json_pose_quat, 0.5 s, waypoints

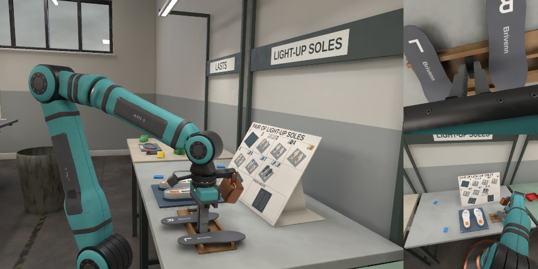R 224 -294 21, 0 0 -100, 37 93 0, 13. Camera -291 -914 398, 62 77 -15, 78 -63 2
{"arm": {"position": [0.224, -0.294, 0.021], "rotation": [0.000, 0.190, 0.982, 0.001], "gripper": 0.013}}

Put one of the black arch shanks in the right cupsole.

{"arm": {"position": [0.233, -0.279, 0.075], "rotation": [0.001, 0.190, 0.982, 0.002], "gripper": 0.009}}
